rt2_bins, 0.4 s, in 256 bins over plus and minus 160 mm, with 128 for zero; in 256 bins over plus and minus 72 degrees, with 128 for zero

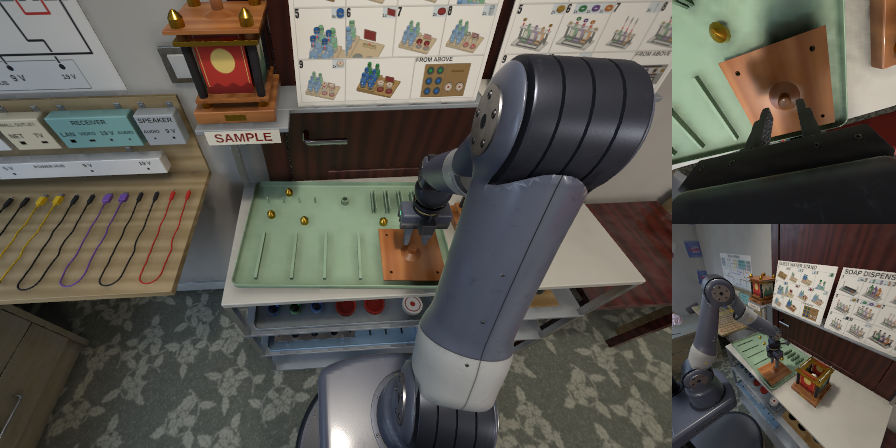R 436 -79 84, 0 0 -100, -6 -100 0, 36. Base. Camera 16 149 691, 62 -4 -78, -6 -100 0

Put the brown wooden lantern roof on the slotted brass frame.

0 129 128 101 128 128 128 172 128 128 128
